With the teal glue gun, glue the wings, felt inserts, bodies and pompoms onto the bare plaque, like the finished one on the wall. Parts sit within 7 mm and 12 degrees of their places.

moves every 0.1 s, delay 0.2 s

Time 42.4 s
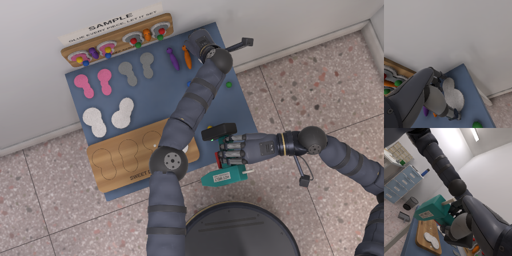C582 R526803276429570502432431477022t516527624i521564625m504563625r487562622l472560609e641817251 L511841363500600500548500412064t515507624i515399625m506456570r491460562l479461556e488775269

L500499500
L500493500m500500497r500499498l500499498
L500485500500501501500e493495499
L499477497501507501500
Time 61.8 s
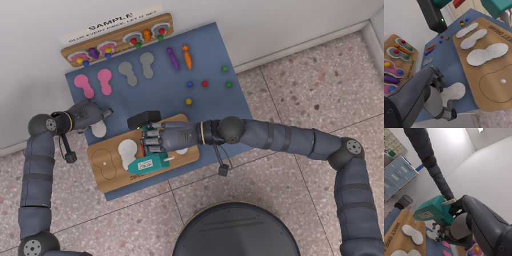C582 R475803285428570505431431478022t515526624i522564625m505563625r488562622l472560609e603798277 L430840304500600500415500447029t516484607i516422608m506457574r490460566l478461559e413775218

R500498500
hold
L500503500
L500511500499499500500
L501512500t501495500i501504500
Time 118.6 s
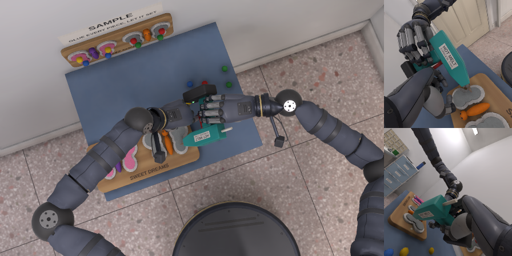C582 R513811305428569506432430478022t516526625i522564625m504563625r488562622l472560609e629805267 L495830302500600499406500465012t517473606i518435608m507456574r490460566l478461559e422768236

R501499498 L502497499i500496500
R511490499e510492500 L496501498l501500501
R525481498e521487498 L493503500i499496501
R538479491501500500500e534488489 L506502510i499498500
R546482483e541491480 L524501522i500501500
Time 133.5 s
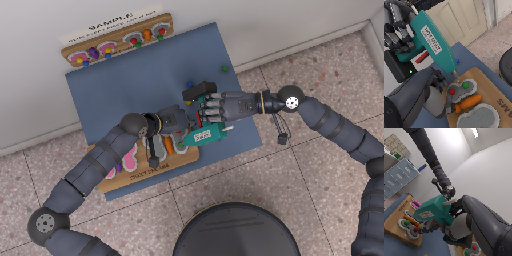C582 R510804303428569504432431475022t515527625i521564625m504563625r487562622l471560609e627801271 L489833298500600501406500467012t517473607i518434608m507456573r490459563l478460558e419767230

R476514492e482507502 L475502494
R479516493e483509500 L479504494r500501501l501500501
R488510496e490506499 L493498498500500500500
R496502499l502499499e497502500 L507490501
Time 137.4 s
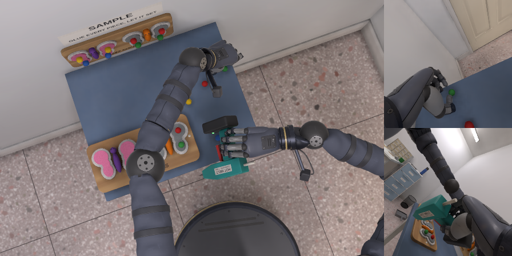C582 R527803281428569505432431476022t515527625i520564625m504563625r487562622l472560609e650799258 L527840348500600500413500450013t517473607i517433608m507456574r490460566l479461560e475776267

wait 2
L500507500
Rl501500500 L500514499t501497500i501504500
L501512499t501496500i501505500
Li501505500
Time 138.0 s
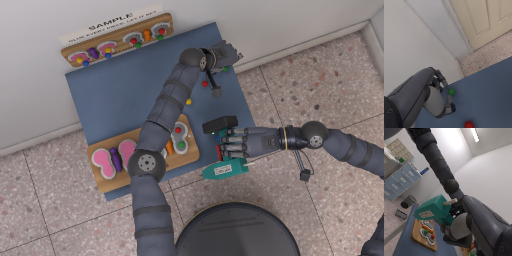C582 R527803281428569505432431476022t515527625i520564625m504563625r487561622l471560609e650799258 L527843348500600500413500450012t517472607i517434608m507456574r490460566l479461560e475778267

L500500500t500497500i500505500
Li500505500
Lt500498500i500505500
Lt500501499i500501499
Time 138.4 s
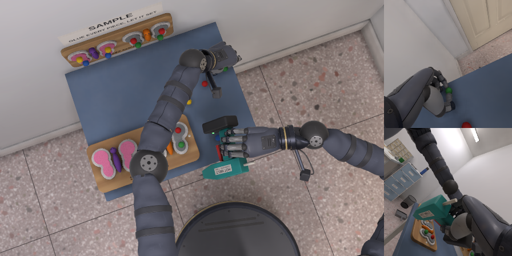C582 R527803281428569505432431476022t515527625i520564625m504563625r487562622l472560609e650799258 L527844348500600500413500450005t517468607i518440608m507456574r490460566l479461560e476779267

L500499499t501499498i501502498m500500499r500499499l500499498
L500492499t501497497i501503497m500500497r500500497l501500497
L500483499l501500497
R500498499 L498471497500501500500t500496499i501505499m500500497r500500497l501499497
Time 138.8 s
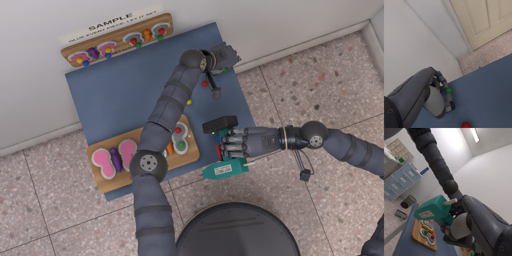C582 R527803281428569505432431476022t515527625i520564625m504563625r487562622l472560609e650799258 L527843348500600500413500450004t518468606i519441607m507456573r490460565l479461558e475778267

L494464492500502500500m500500497r500500497l501500497
L484470481500502500500m500500497r500500497l501500498e461476491
Rr501496499l499499499 L475483468500503500500t500496498i501505497m500500497r500500497l500500498e449479485
L470493461
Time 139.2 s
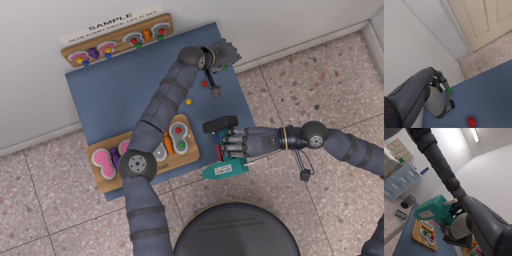C582 R527803281428569505432431476022t515527625i520564625m504563625r487562622l472560609e650799258 L524830344500600500412500452003t518467606i519442608m507456569r490460561l479461555e465770266

L469497459499503500500t500495498i500505497m500500497r500499497l500500498
L469500459499503500500
L470500459500503500500i500505498m500500497l500499498
Rm500492497r501495498l501498500 L469501459500503500500e460495470
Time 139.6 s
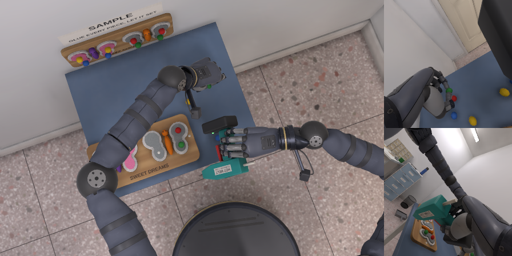C582 R527803281428569505432431476022t515527625i520564625m504563625r488562622l471560608e650799258 L511828327500600501410500456002t518466606i518443608m507456565r490460558l479461553e443765256

R499499500 L469500459499503500500m500499498r499499499e465494467
R494499504 L469500460499503500500
R489499508 L469500460499503500500t500496498l500499499
R487498510 L469500460499503500500r500499499
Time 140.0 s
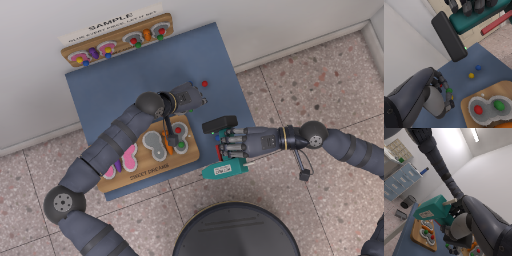C582 R526803282428569505432431476022t515527625i520564625m504563625r488562622l471560609e649799259 L498828309500600501409500460002t518466606i518443608m507455563r490459557l478459552e427763241

R486499509 L469501460499503500500
R486498509 L470504460e478500459
R487498510 L472509462499502500500
R487498510501500500500 L478516471499503500500
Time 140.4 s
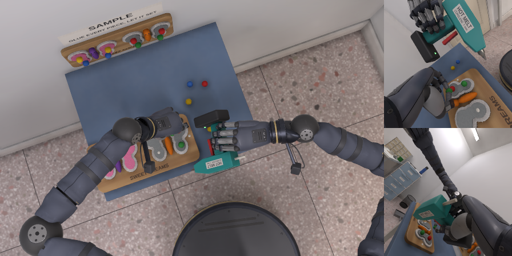C582 R521803286428569505432431476022t515527625i520564625m504563625r488562622l471560609e644800262 L486829294500600501407500463002t518466606i518443608m507455563r490458556l478459551e417764228

R488499509e487497509 L486520481499503500500
R493499506 L493514491500502500500
Rr500496499l501500500
R501498499
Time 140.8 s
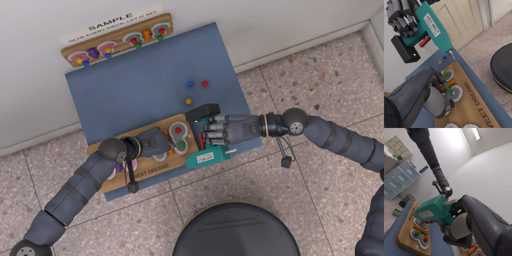C582 R515803290428569505432431475022t515527625i520564625m504563625r488562622l471560609e637799267 L477836283500600500406500466002t518466606i518443608m507455563r490458556l478459551e411766214

hold
hold
Rl501498499
L501502500
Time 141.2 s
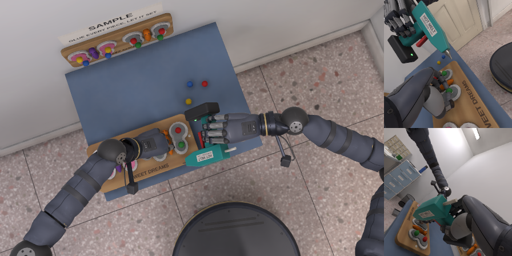C582 R515803290428569505432431475022t515527625i520564625m504563625r488562622l472560609e637799267 L478836282500600500406500467002t518466606i518443608m507455563r490458556l478459551e411766214

L501507500
L501509500t500498499i500503498
L500506500t500501500i500501500
L500502500t500502500i500498500
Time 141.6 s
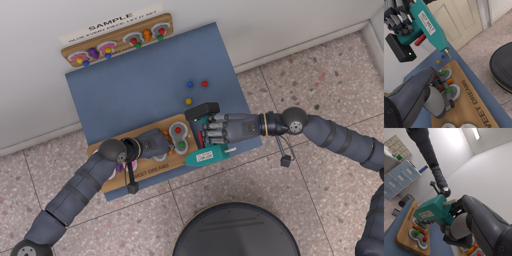C582 R515803290428569505432431475022t515527625i520564625m504563625r488562622l472560608e637799267 L478838283500600500406500467002t518466606i518443608m507455563r490458556l478459551e411767215

Lt500503501i500497500
Lt500504502i499496500
Lt500506501i499493500m500501503r500501502l500501501
Lt500503499m500501507r500503503l501503503
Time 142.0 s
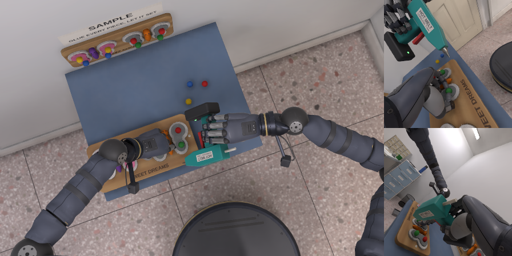C582 R515803290428569505432431475022t515527625i520564625m504563625r488562622l472560608e637799267 L478839283500600500406500467007t518469607i518440608m507455563r490458556l478459551e411767215

Lm500502507r500501506l501502505
R496499505 L500494500m500501507r500501504
R488500515 L500484500m500500505r500500503
R482500522 L497481508t499501500i500499500r500500502l500499503
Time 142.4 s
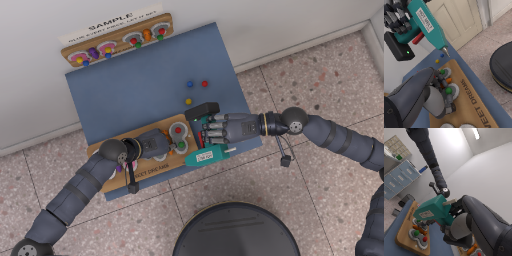C582 R514803291428569505432431475022t515527625i520564625m504563625r488562622l472560608e637800267 L478838283500600500406500467012t518472606i517434608m507457570r490460561l479461555e411767215

R481500524 L493485521r500500502l500500504
R481500524 L490491531r500500502
R480502523e473499510 L489496535500499500500r500500502e510498522
R479505519e473500509 L489500534r500500502e511499523
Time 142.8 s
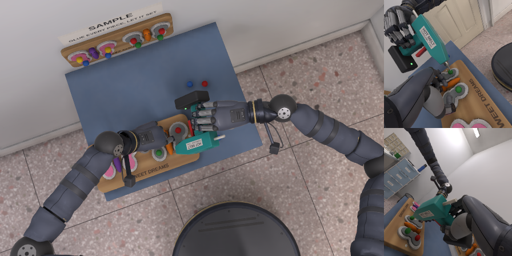C582 R507804300428569505432431475022t515527625i520564625m504563625r488562622l472560608e628801270 L476832289500600500406500466013t517473606i517433608m507456574r490460563l478461559e412766216

R477509515e473503506 L488504533e512503523
R477513509e473506503 L491505524500500500500
R477516503e476507500 L496503511
R483513499i500484494m500492496l500499500e483507499 L503497502
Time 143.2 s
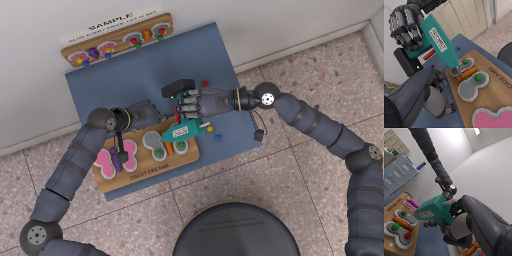C582 R496808308428569505432431475022t515527625i520564625m504563625r488562622l472560608e613802274 L470833304500600500406500466013t517473606i517433608m507456574r490460565l478461560e418767228

R493505498501500501500e493504499 L510490501
L512487501
R502499500 L510490501
L506494501
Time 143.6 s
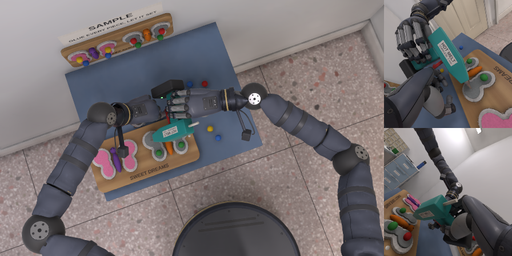C582 R491812308427569505433431475022t515526625i520564625m504563625r488561622l471560609e609804274 L472831305500600500406500466013t517473606i517434608m507456574r490460566l478461560e418766230

Li500498500
L503496500
Li499497500l501500500
Li499496500
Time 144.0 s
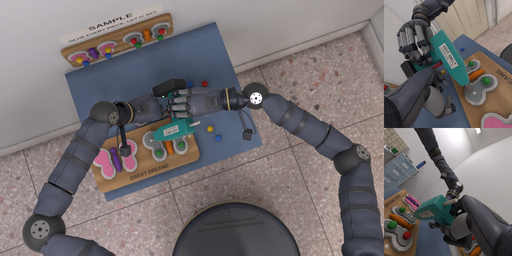C582 R492812308427569506432431475022t515526625i520564625m504563625r488561622l471560609e609804274 L473830306500600500406500465012t517473606i518435608m507456574r490460566l478461560e418766230

R505495497 L502497499
R517484497 L498499499
R526478490 L495501499i499497500
R530479479 L493503497i500500501
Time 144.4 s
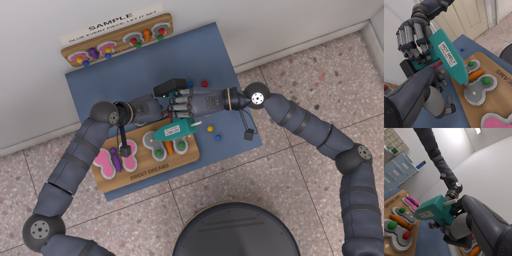C582 R495809308428569506432431475022t515527625i520564625m504563625r488561622l471560609e612803274 L473830306500600500406500466014t517473606i517432608m507456574r490460566l479461560e418766230

R527487468e538492493 L502502504500499500500i500502500
R522494462 L519500516500497500500
R520497460 L533500525500496500500
R520499460500499500500 L537500527500496501500
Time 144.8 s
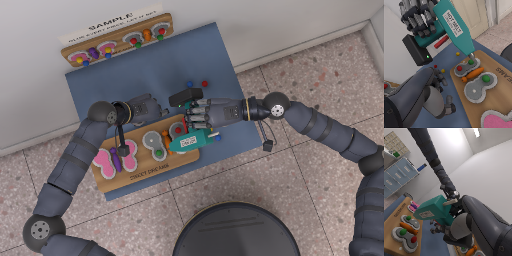C582 R506803296428569506432431475022t515527625i520564625m504563625r488562622l471560609e628800271 L475831308500600500407500464014t517474606i517433608m507456574r490460566l479461560e420766232

R519498460 L537499526500496501500e524498529
R517498459 L536499526500496500500e526496529
R517498460e526486491 L536499526501496500500e528498528
R517499462500500500500e525484491 L536499527501496500500e530500526
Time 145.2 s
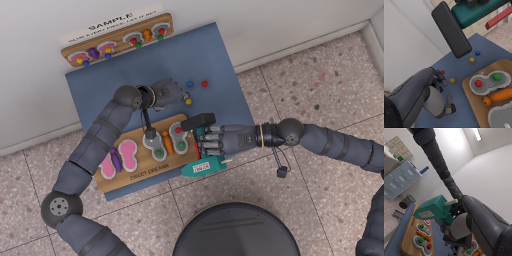C582 R514803278428569506432431474022t515527625i520564625m504563625r488561622l471560609e641798266 L491831320500600499409500458014t517473606i517433608m507456574r490460566l479461560e431766246

R513498472 L536502526501496500500e532502526
R506499486 L534510525500497500500e534506523
L528517521500497500500
L519523515501496500500
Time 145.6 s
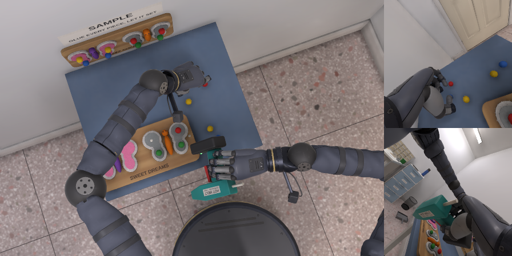C582 R520803267428569506432431475022t515527625i520564625m504563625r488561622l472560609e649792263 L506832332500600499411499454014t517473606i517433608m507456574r490460566l479461560e445767257

L510520508501496500500
L504509503
hold
hold
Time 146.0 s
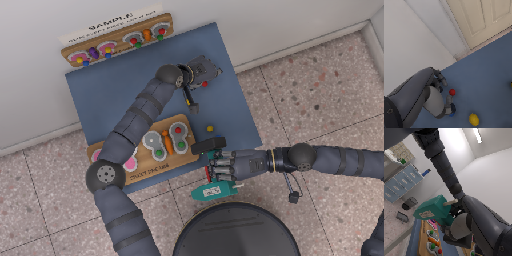C582 R519803267428569506432431475022t515527625i520564625m504563625r488561622l472560609e648793263 L512840336500600499414499450014t517473606i517433608m507456574r490460566l479461560e452771260

hold
L499507499
L500513499t501496500i501504500
L500511499i501505500
Lt501496500i501505500
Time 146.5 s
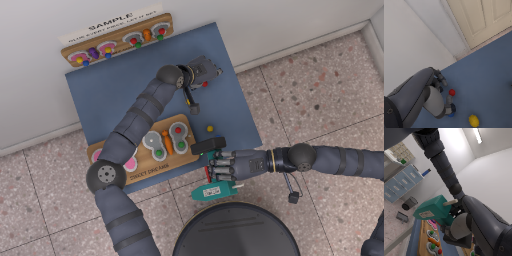C582 R519803267428569505432431475022t515527625i520564625m504563625r488561622l472560609e648793263 L512842336500600500414500450013t517473606i517433608m507456574r490460566l479461560e452773260

L500501499t500497500i500505500
L500500499i500505500
Lt500498500i501505500
Lt500502500i500501500
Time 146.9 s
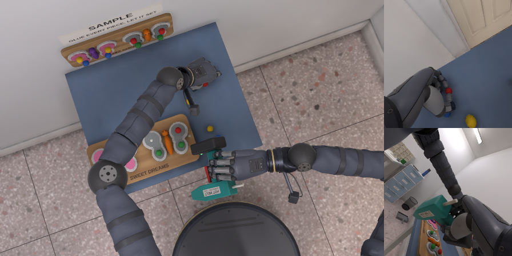C582 R519803267428569505432431475022t515527625i520564625m504563625r488561622l472560609e648793263 L512844336500600500414500450005t518469606i518439608m507456574r490460566l479461560e452774260

Rt499534486i500484495m501493497r500495498 L500499500t500499498i500502498m500500499r500499499l500500499
R498499501 L500492500t500496498i500503498m500500497r500500497l500500497
R495499504 L500483499
R493499505 L498471497501502499500i501504498m500500497r500500497e492483498
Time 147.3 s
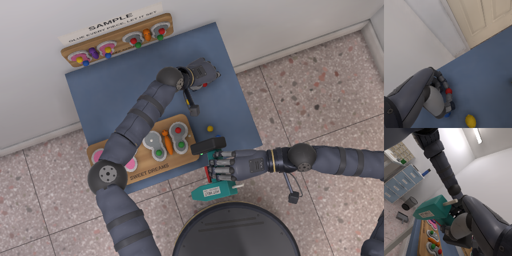C582 R519803267428569505432431475022t515527625i521564625m504563625r488561622l472560609e648793263 L512844336500600500414500450005t517469606i518441608m507456573r490460565l479461560e452774260

R493498505 L493465493500503499500t501496499i501506498m500500497r500500497l501499497e487478494
R493498504 L483470481500503500500m500500497
R493498504 L474482470500504500500m500500497r500500497
R493499505 L468493464500504500500t500496498m500500497r500500497l500500498
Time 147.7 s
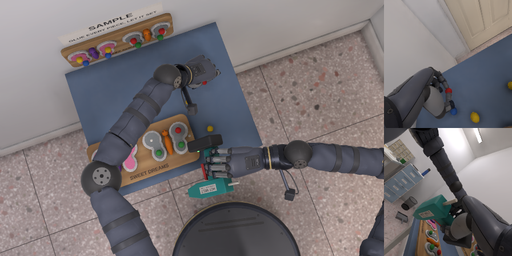C582 R517803269428569505432431475022t515527625i521564625m504563625r488561622l472560609e645793265 L511833335500600500412501452003t518467606i518441608m507456570r490460562l479461556e449767259

R493499505 L467498464499503500500
R494499505 L467500463499503500500m500500497r500499498l500500498
R494498505 L467499463499504500500e469497466
R494498504 L467500462499504500500e471498465
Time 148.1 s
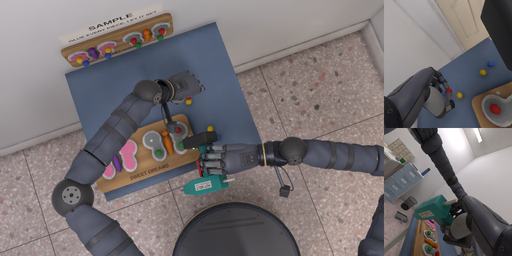C582 R513803271428569505432431475022t515527625i521564625m504563625r488562622l472560609e642794267 L496829319500600501410500457002t518467606i518443608m507456566r491460558l479460553e429764244

R494499504 L467501463500504500500m500499498r499499499l500499499e473501463
R494499505 L467504464500503500500e476502462
R493499505 L469509466499503500500e480504465
R493499505 L476516473499504500500r500499499l500499499e487507474
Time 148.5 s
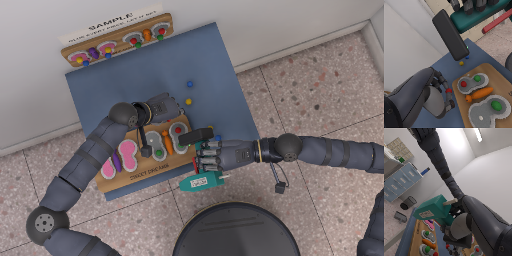C582 R511803273428569505432431475022t515527625i521564625m504563625r488562622l472560609e639794268 L483829304500600501408501461002t518467606i518443608m507456564r490459557l479460552e419763232

R494499504 L484520482499504500500e493507485
R497499503 L493514491
L498505498
R501498500501500500500
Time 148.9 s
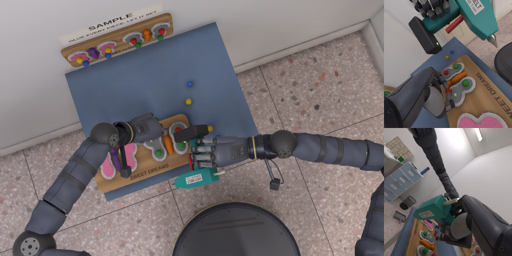C582 R507803275428569505432431475022t515527625i521564625m504563625r488562622l472560609e636795270 L472836292500600500406500466002t518466606i518443608m507455562r490458556l478458551e413766219

hold
hold
L500504500
L501508500t500498499i501503498r500499500
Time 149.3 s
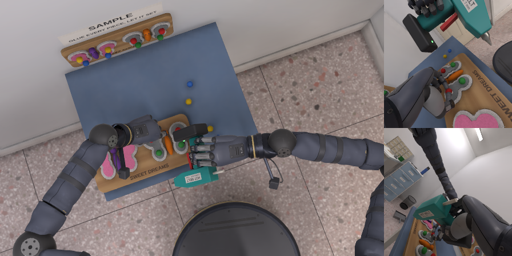C582 R507803276428569506432431474022t515527625i521564625m504563625r488562622l472560609e636794270 L472836292500600500406500467002t518466606i518443608m507455562r490458556l478458551e413766219

R501498499500500500500 L501507500t500499499i500501499
L501504500t500501500i500499500r500501500
R501499500 Lt500503500i499498500r500501500
Lt500505502i499497500
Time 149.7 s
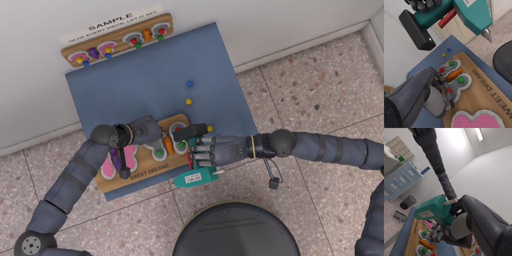C582 R507803276428569506432432474022t515527625i521564625m504563625r488562622l472560609e636794270 L472839292500600500406500466002t518466606i518442608m507455562r490457556l478458551e413767220

Lt500505501i499495500
Lt499503500i499494500m500501505r500501502l500502504
Lm500501506r500501506l500501503
R498498501 L500498499m499499507l501502506
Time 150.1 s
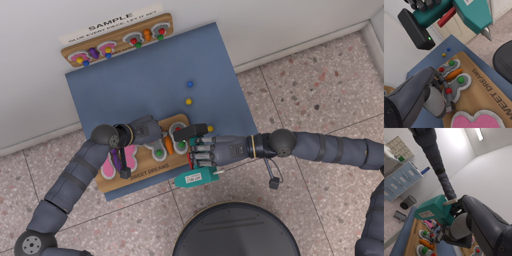C582 R507803276428569506432432474022t515527625i521564625m504563625r488562622l472560609e636794270 L472839292500600500406500466010t518472607i518438608m507455563r490458556l478458551e413767220

R487499509 L500489499m499500506l500501503
R473500518 L498481499t500501500i500498500m500500505r500500502l500500503
R463501525 L488483498m500501504r500500502l500500502
R459502527 L477489495m500500502
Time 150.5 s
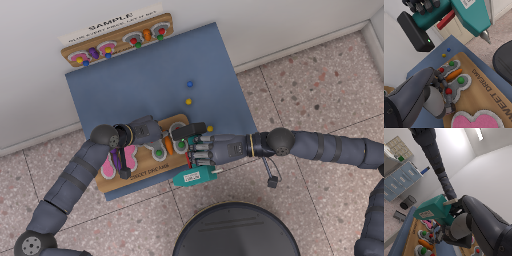C582 R503803279428569505432431474022t515527625i521564625m504563625r488561622l472560609e629796273 L472836292500600500406500466012t517472606i517434608m506456571r490459562l478461556e413766219

R457507524500501501500e453507508 L471494493m500500501r500500502
R457512518 L471497492500499500500r500500502l501500501
R465517509 L473502492
R474518502 L477504494r500500502l500500501
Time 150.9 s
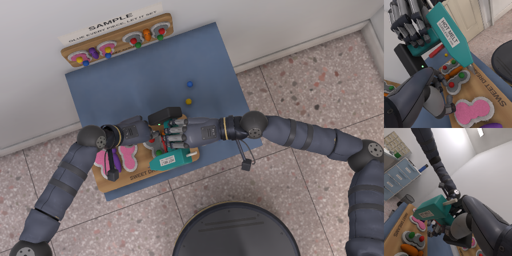C582 R485806289428569505432431475022t515527625i521564625m504563625r488561622l472560609e609800276 L462832290500600500406500466013t517473607i517433608m506456574r490459564l478460558e410766212

R487511499 L492497498
L507490501
L511489501
L509492501
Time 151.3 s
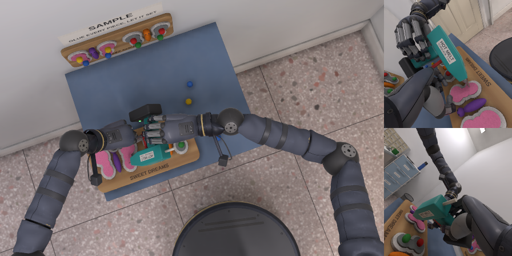C582 R475812291428569505432431475022t515527625i521564625m504563625r488562622l472560609e601804274 L455832288500600500406500465013t517473607i517433608m506456574r490459566l478460559e409766209

hold
R498501499501500500500 Li500498500
hold
Ll501501501
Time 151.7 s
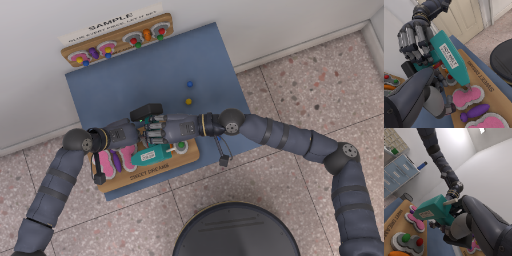C582 R476812291428569506432431475022t515527625i521564625m504563625r488561622l472560609e602803274 L457830288500600500406500465012t517473607i517435608m506456574r490459566l478460559e410766210

R501498498 L503497500
R512489500 L497500499i500497500
R525479502 L494503498i499496500
R537474502e535484504 L510498500i499498500e501496503
